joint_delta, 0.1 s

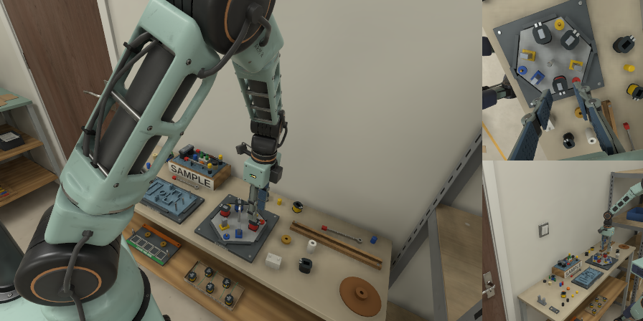R joints 22 29 37 118 -26 41 -77, 444 69 940, 1 0 -100, 94 33 1, 41. Torso joints 386. Base. Camera 58 -297 1467, 54 63 -56, 78 -62 6

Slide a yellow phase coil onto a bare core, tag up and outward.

R497541484426520524522502
